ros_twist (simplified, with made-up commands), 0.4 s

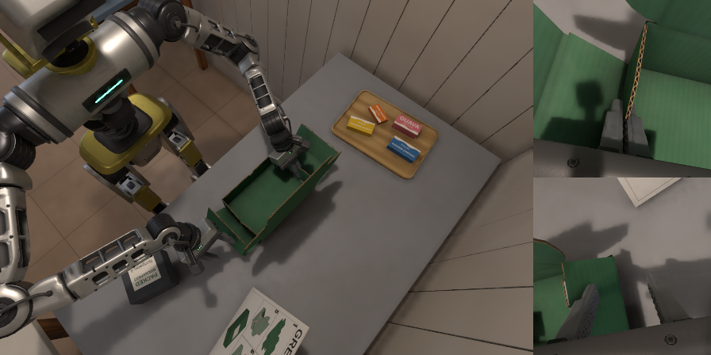R 450 -94 100, 44 26 -86, -11 -93 -34, 55. L 472 248 28, 56 -7 -82, -12 -99 0, 2. Base. Camera 626 -119 926, -23 30 -92, 79 61 0

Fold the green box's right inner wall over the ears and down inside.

right_twist: {linear: {x: 0.011, y: 0.083, z: -0.034}, angular: {x: 0.69, y: -0.09, z: -0.01}}
right_gripper: {position: 0.078}
left_twist: {linear: {x: 0.000, y: 0.000, z: 0.000}, angular: {x: 0.00, y: 0.00, z: 0.00}}
left_gripper: {position: 0.000}
cmd_vel: {linear: {x: 0.000, y: 0.000}, angular: {z: 0.000}}
